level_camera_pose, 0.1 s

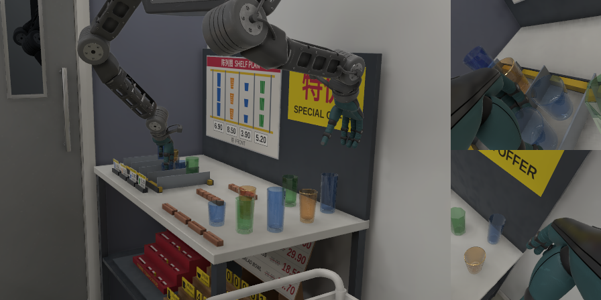R 297 249 1318, -24 97 3, 65 14 74, 96, tips 15 -12 123, 21 106 124, 4 106 125, -13 107 122. L -217 459 1903, 3 100 1, -5 1 -100, 45, tips 15 -14 124, 24 -74 125, 6 -74 125, -10 -43 56. Base. Camera 519, 0 20 98, 100 -1 0
R574562580476597503565514574096t500500500i500500500m500500500r500500500 L446615726503600501495501400045t500500500i500500500m500500500r500500500 B500500500

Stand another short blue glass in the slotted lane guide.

L446615726503600501495501400047t500502500i500498500m501498500r500501500
